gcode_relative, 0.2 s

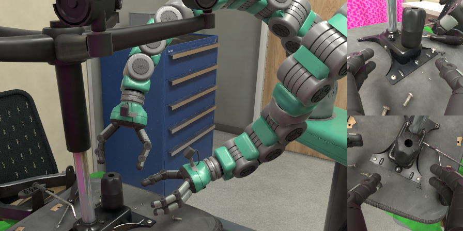R 780 -112 867, 35 37 -86, 85 -51 13, 80, tips 0 -49 146, 12 48 147, -12 48 147. L 728 -35 801, 95 -15 -29, -15 -99 0, 100, tips 0 59 145, 12 -58 147, -12 -57 147. Camera 1036 697 1281, -42 -85 -33, -90 44 1

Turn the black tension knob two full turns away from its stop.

T1 G91 G1 X1.7 Y2.1 Z-0.8 A0.1 B0.2 C1.0 S73.0
T1 M100 (thumb) 0.0 6.1 0.1
T1 M100 (index) 0.0 -4.3 0.0
T1 M100 (middle) 0.0 -4.3 0.0
T2 G91 G1 X2.3 Y0.0 Z-2.6 A0.0 B0.0 C0.0 S91.9
T2 M100 (thumb) 0.0 -5.6 0.0
T2 M100 (index) 0.0 5.9 0.7
T2 M100 (middle) 0.0 5.9 0.7
